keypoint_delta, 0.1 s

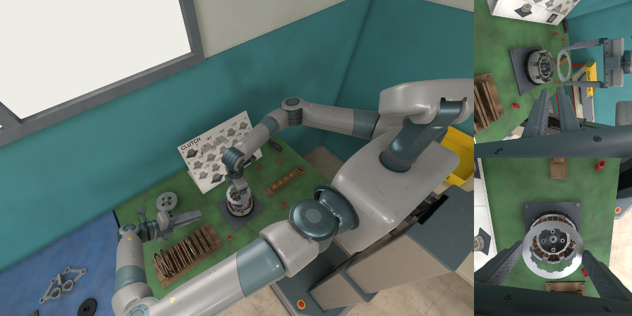R -61 898 481, 0 100 0, 42 0 -91, 109. L -227 843 353, 73 49 47, 41 -87 27, 16. Base. Camera 1065, -6 80 60, 100 8 0

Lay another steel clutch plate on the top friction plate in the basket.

R500546499513499497487501508 L474470468464572477448557466 B500500500
